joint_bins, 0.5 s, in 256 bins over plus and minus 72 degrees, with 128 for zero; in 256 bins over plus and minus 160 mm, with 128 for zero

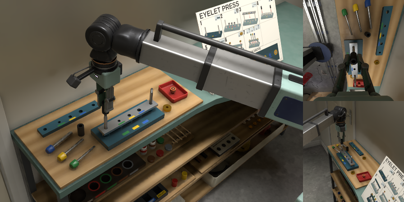R joints -29 96 130 130 0 -96 -60, 673 352 161, 0 0 -100, 100 -1 0, 20. Torso joints 641. Camera 59 795 842, 53 -54 -66, -67 -74 7

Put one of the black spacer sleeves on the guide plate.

128 122 127 127 128 134 128 27 128
